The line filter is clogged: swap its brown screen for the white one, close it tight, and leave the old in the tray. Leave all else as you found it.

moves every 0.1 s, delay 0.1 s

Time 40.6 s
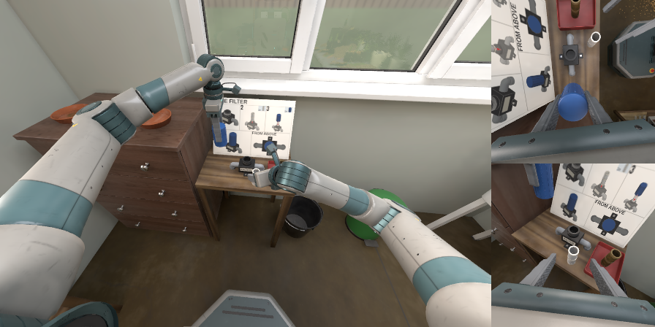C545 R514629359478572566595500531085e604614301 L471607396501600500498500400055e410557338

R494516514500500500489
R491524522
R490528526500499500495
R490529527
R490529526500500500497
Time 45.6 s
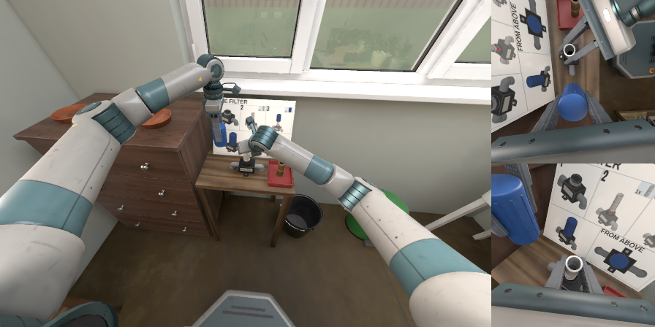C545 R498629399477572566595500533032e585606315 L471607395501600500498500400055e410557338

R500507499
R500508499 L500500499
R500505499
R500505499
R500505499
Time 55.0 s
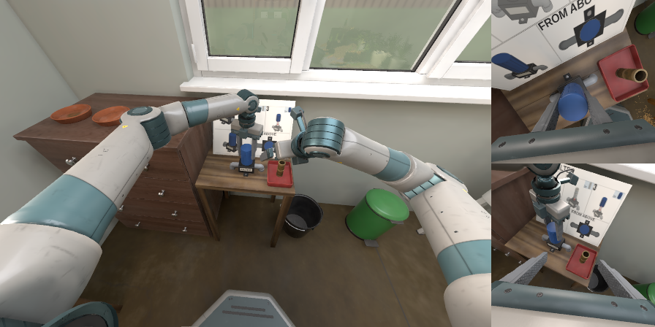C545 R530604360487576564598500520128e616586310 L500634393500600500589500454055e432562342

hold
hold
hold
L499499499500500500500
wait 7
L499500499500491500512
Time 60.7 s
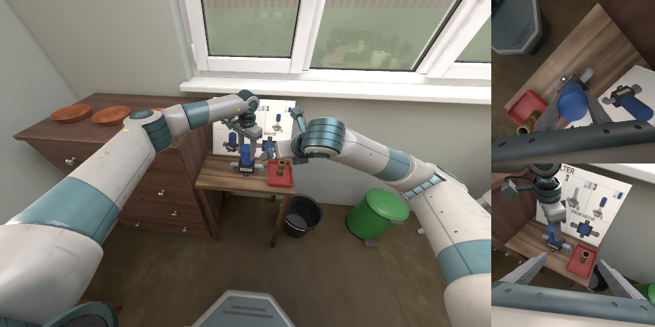C545 R530604360487576564598500520128e616586310 L500634393500600500435500576056e432565342

L498500498500573500500
L497500498500572500500
L497500499500572500500
L497500499500573500500
L497500499500573500500
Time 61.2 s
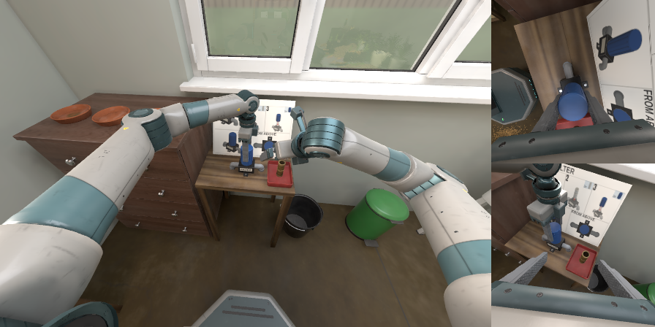C545 R530604360487576564598500520128e616586310 L501634393500600500531500595056e432564342

L497500499500573500500
L497500499500573500500
L498500500500573500500
L498500500500573500500
L498500500500571500500
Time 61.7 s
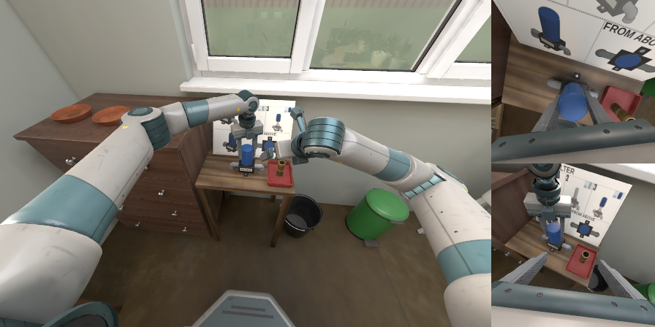C545 R530604360487576564598500520128e616586310 L500635393500600500598500522056e432563342

L498500500500562500500
L498500500500550500500
L498500500500531500500
L499500500500516500500
hold
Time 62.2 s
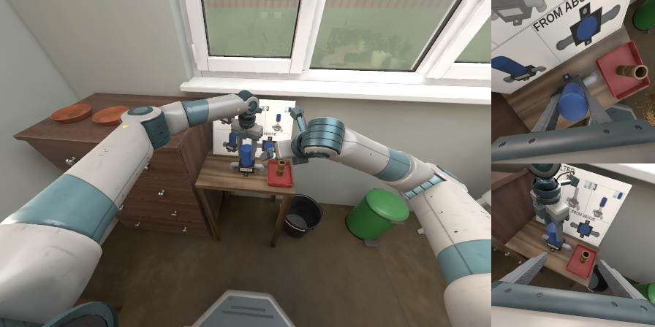C545 R530604360487576564598500520128e616586310 L500635393500600500587500451056e432562342

hold
hold
hold
L499499499500500500500
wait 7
L499499499500491500512
L499500500500481500500
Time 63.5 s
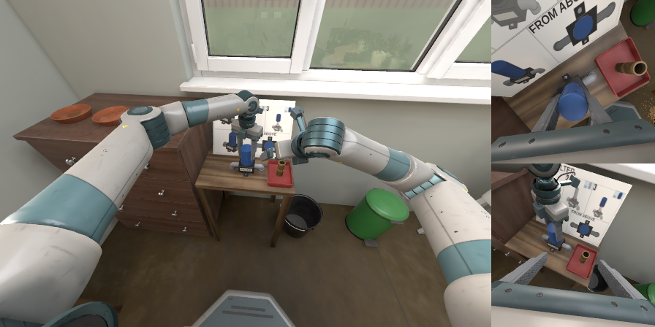C545 R530604360487576564598500520128e616586310 L500635393500600500585500448056e432562342

L499500500500462500500
L500500499500446500500
L500499499500434500500
L500498499500430500500
L499498499500428500500
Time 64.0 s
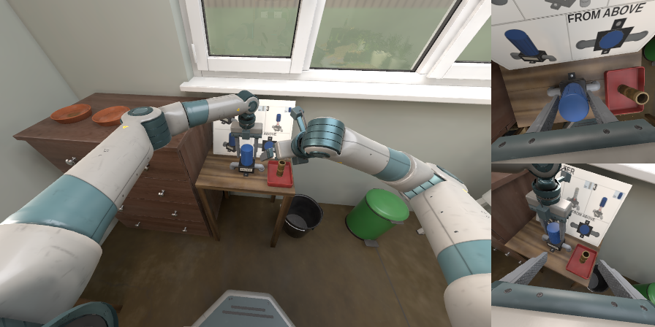C545 R530604360487576564598500520128e616586310 L500635393500600500600500499068e432562342

L499498499500427500500
L499499499500427500500
L499499499500427500500
L500499499500427500500
L500499498500427500500
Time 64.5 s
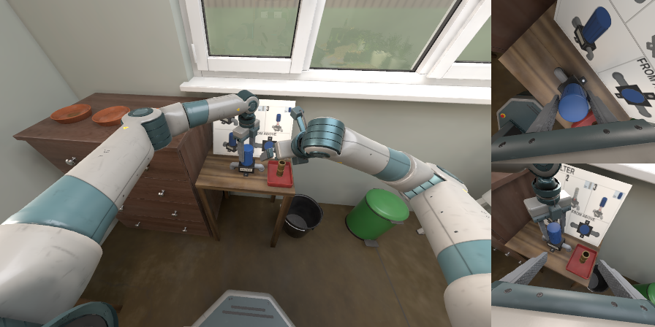C545 R530604360487576564598500520128e616586310 L500635393500600500553500585068e432563342

L500499498500427500500
L499499499500428500500
L499499499500428500500
L499499499501427500500
L500499499501427500500
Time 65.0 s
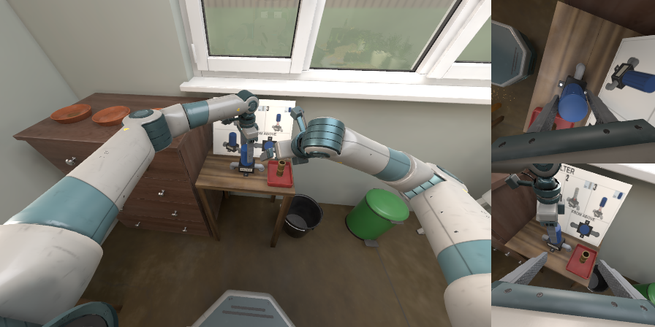C545 R530604360487576564598500520128e616586310 L500635393500600499455501589068e432564342

L500499499500427500500
L500499499500427500500
L499499499500427500500
L499499499500427500500
L499499499500428500500
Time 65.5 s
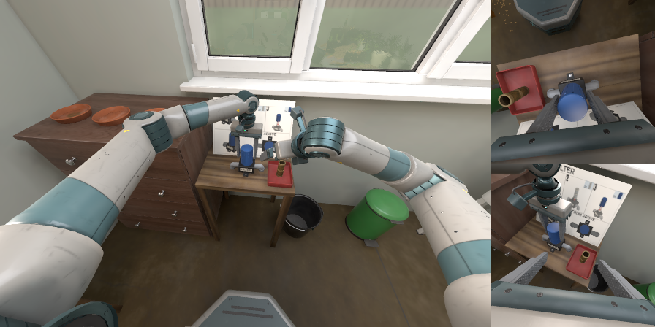C545 R530604360487576564598500520128e616586310 L500635393500600500400500507068e432566342

L499499499500428500500
L500499499500427500500
L500499499500427500500
L500499499500429500500
L500499499500438500500
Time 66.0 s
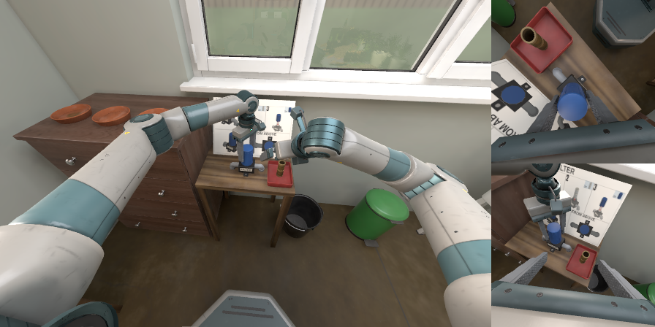C545 R530604360487576564598500520128e616586310 L500635393500600500442500418068e432567341

L499499498500450500500
L499499499500468500500
L499499499500485500460
L499499499500502500460
L500499499500517500460
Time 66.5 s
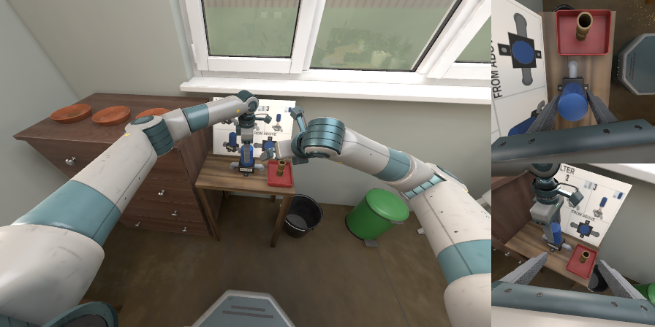C545 R530604360487576564598500520128e616586310 L500635393500600500503500400056e432569341

L500499499500537500490
L500499499500554500490
L500499499500566500490
L499500498500571500500
L499500498500572500500
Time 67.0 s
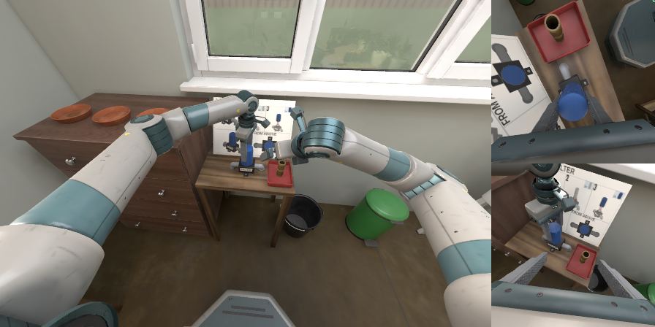C545 R530604360487576564598500520128e616586310 L500635393500600500454500411056e432568341

L499500498500573500500
L499500498500573500500
L499500498500573500500
L499500498500573500500
L499500498500573500500
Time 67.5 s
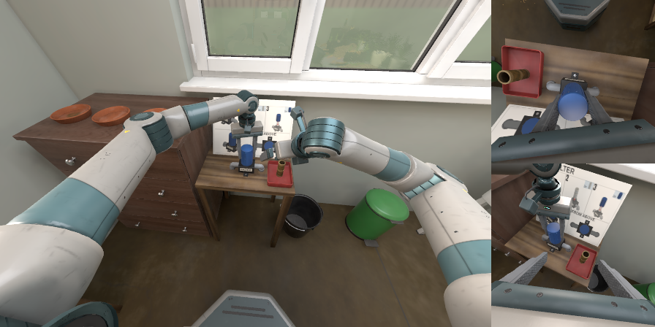C545 R530604360487576564598500520128e616586310 L500635393500600500400500493056e432566341

L498500498500573500500
L498500498500573500500
L498500498500573500500
L498500498500573500500
L497500498500573500500
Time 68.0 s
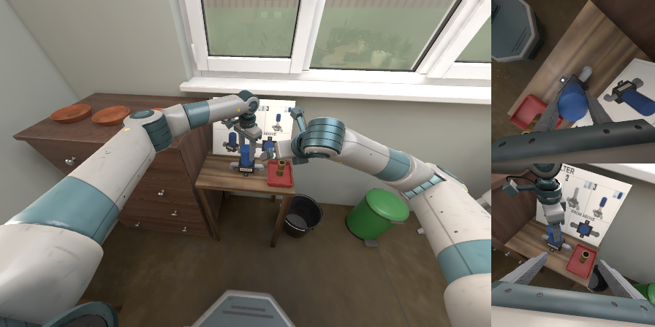C545 R530604360487576564598500520128e616586310 L501635393500600500443500582056e432564342

L497500498500572500500
L497500499500572500500
L497500499500572500500
L497500499500573500500
L497500499500573500500
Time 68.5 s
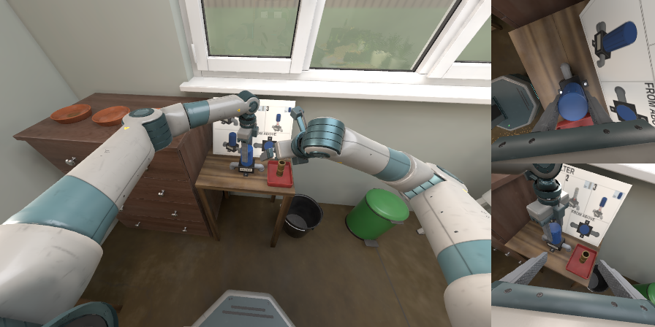C545 R530604360487576564598500520128e616586310 L501635393500600500541500591056e432563342

L497500500500573500500
L498500500500573500500
L498500500500573500500
L498500500500571500500
L498500500500562500500
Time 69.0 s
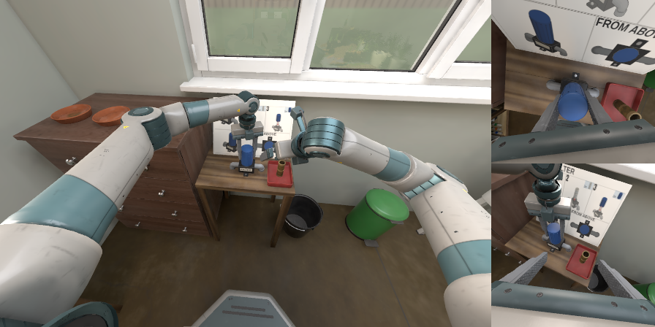C545 R530604360487576564598500520128e616586310 L500635393500600500599500512056e432562342

L498500500500550500500
L499500500500532500500
hold
L499500500
hold
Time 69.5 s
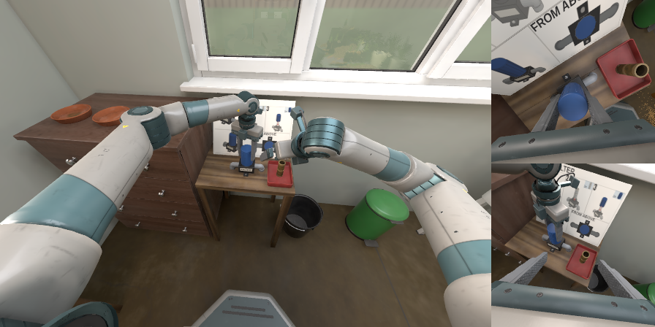C545 R530604360487576564598500520128e616586310 L500635393500600500586500449056e432562342

hold
hold
L499499499500500500500
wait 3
L499500499500491500512
L499500500500481500500
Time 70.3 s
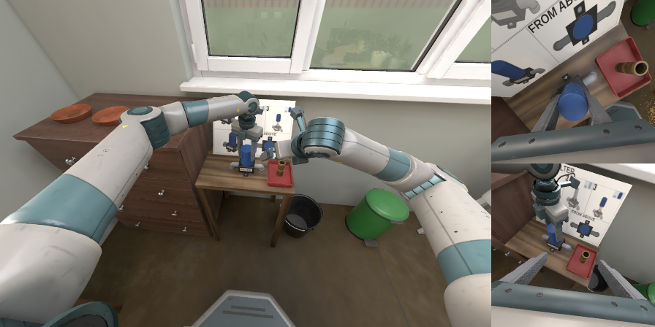C545 R530604360487576564598500520128e616586310 L500635393500600500586500448058e432562342

L499500500500463500500
L500499499500448500500
L500498499500436500500
L500498499500432500500
L500498499500430500500
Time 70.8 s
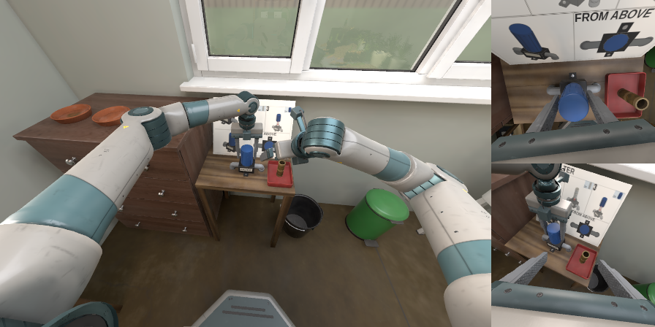C545 R530604360487576564598500520128e616586310 L500635393500600500600500507068e432562342

L499499499500430500500
L499499499500430500500
L499499499500430500500
L499499499500430500500
L500499499501429500500
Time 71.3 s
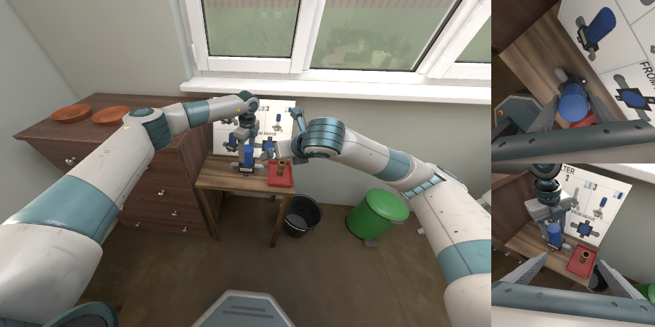C545 R530604360487576564598500520128e616586310 L500635393500600500549501587068e432563342

L500499499501429500500
L499499499501429500500
L499499499500430500500
L499499499500430500500
L500499499500430500500
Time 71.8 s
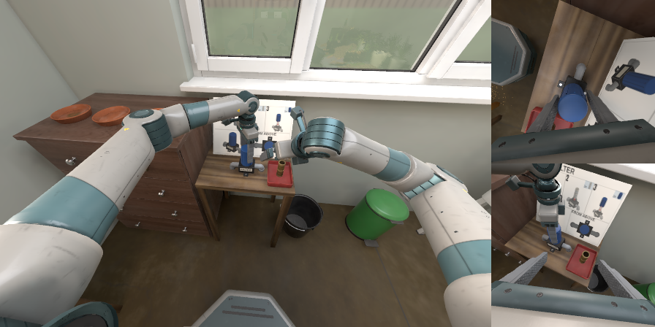C545 R530604360487576564598500520128e616586310 L500635393500600500453500588068e432564342

L500499499501431500500
L500499499501440500500
L499499499501451500500
L499499499500469500500
L499499499500485500460
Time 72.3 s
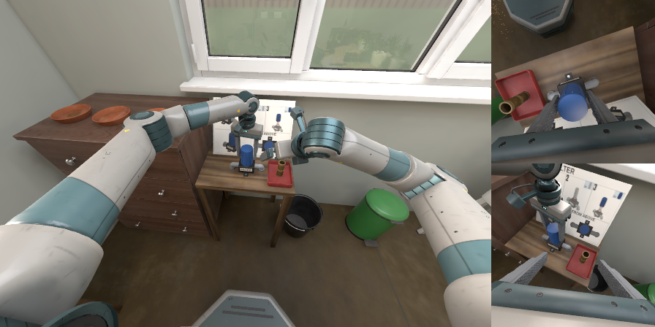C545 R530604360487576564598500520128e616586310 L500635393500600500403500523068e432565342

L500499498500502500460
L500499498500517500460
L499499499500535500490
L499499499500551500490
L499499499500562500490
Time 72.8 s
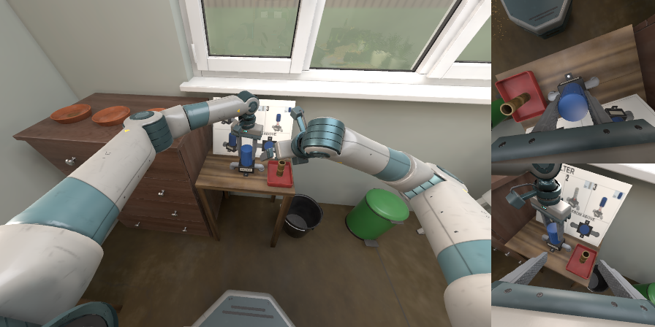C545 R530604360487576564598500520128e616586310 L500635393500600500407500537055e432565342

L499500499500566500500
L499500499500567500500
L499500499500567500500
L498500499500568500500
L498500499500568500500
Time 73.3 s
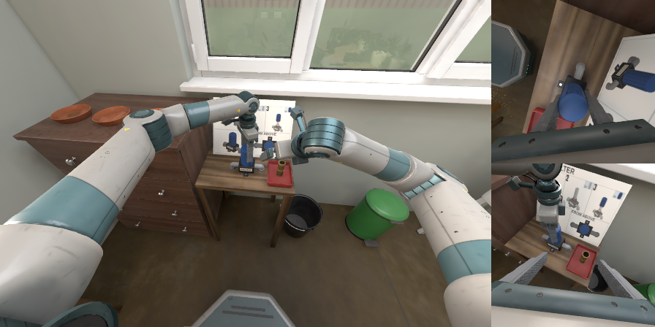C545 R530604360487576564598500520128e616586310 L500636393500600500474500596055e432564342

L498500499500568500500
L498500499500567500500
L498500499500567500500
L499500499500567500500
L499500499500568500500
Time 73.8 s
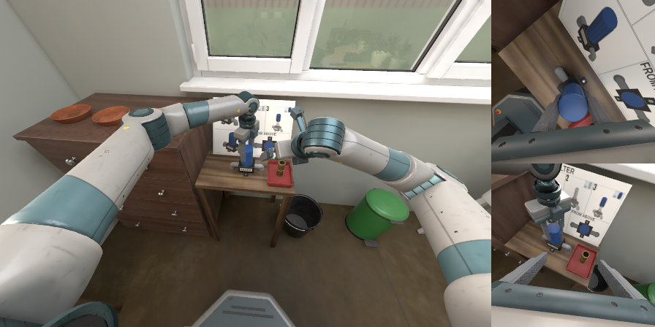C545 R530604360487576564598500520128e616586310 L500636393500600500563500577055e432563342

L499500499500566500500
L498500499500555500500
L498500499500541500500
L498500499500531500500
L498500499500527500500
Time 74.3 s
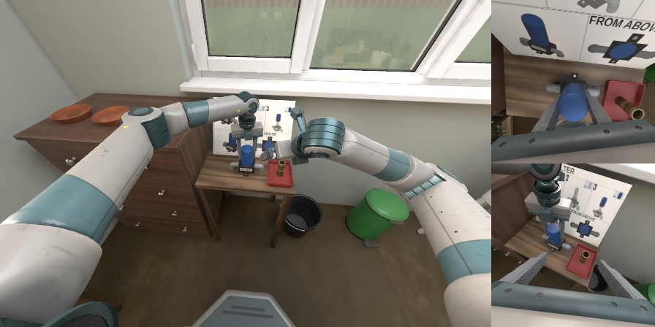C545 R530604360487576564598500520128e616586310 L500636393500600500599500510055e432563342

L499500499500527500500
L499500499500525500500
L499500499500518500500
hold
L498500498500507500500
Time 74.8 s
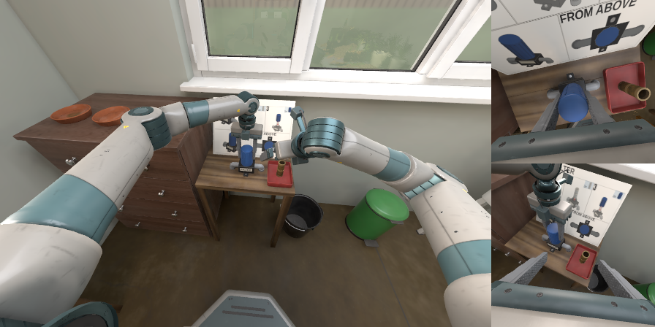C545 R530604360487576564598500520128e616586310 L500636393500600500598500480056e432562342

hold
hold
hold
L499499499500500500500
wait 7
L499499499500500500520
hold
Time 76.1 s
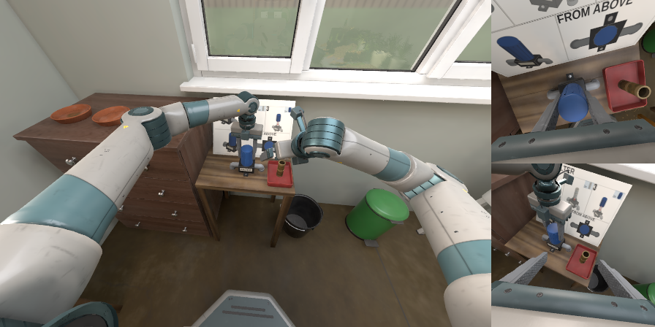C545 R530604360487576564598500520128e616586310 L500636393500600500598500479056e432562342

hold
hold
L500496499500500500509
L499487498500499500500
L499475498500495500517
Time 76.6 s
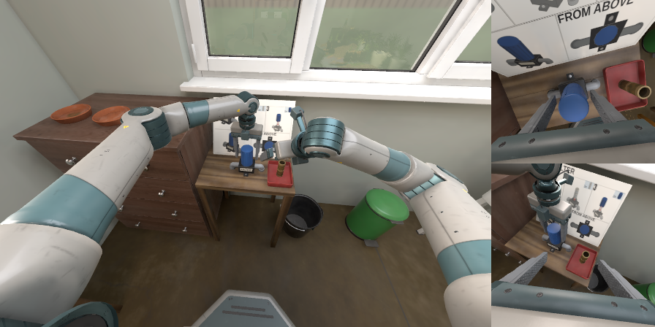C545 R530604360487576564598500520128e616586310 L500636393500600500598500479085e432562342

L499461498501489499500
L499452496502483499509
L497452492505482496500
L495457488509483494505
L493467484513485492500
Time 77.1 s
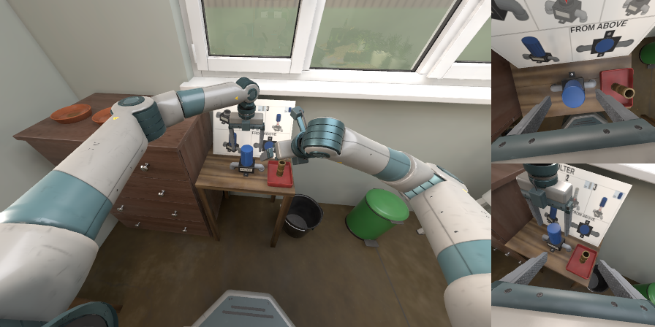C545 R530604360487576564598500520128e616586310 L500622392501600502600499494111e429555342

L492475481516487490503
L492480479517489489500
L492483478518490489503
L492484478518491489500
L492484478518491489504
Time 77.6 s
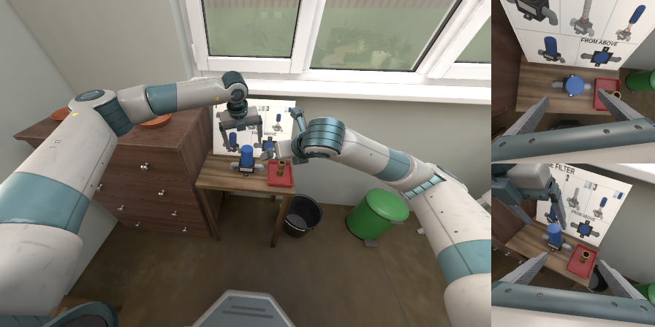C545 R530604360487576564598500520128e616586310 L497611386512596525598485511122e410551338

L492484478518491489500
L492484478517491489500
L493485480516492490500
L494487484513494492500
L496491489
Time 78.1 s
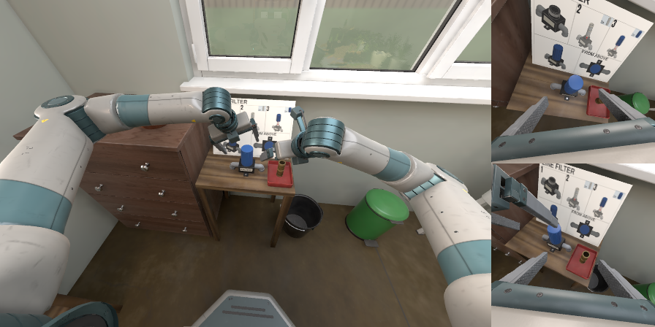C545 R530604360487576564598500520128e616586310 L494605377521584551593466517126e396552334

L498496494504498498500
hold
hold
L500499499
hold
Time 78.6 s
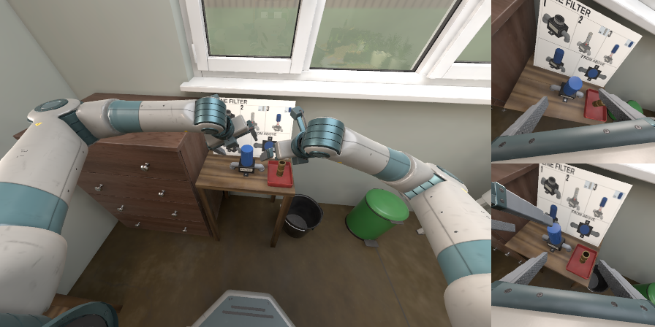C545 R530604360487576564598500520128e616586310 L493603375522579557590461518126e393553333

hold
hold
hold
hold
hold
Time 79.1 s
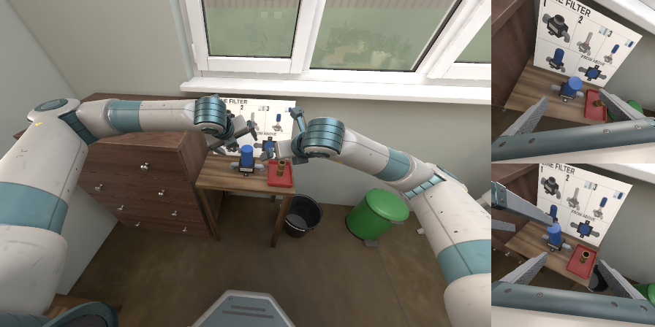C545 R530604360487576564598500520128e616586310 L493603375522579557590461518126e393553333

hold
hold
hold
hold
hold
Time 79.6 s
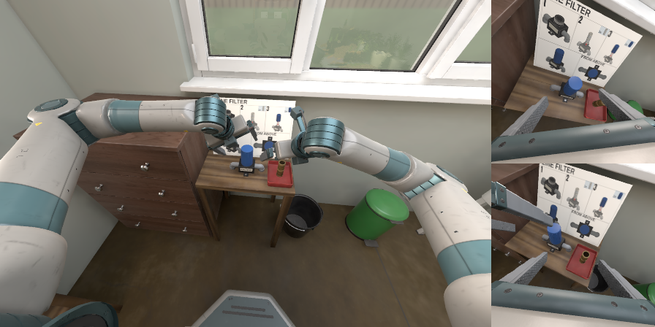C545 R530604360487576564598500520128e616586310 L493603375522579557590461518126e393553333

done
